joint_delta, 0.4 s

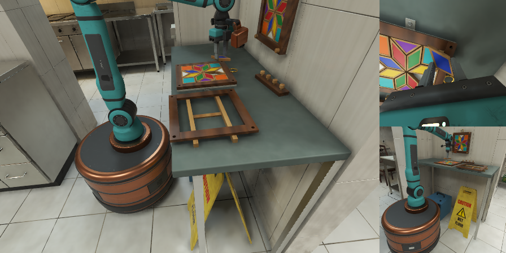R joints 3 -3 107 1 76 59, 617 -26 925, 0 1 -100, 89 46 1, 39. Camera 396 -921 1232, 4 78 -63, 99 -10 -6

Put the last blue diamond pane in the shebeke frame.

R602467539496493246461
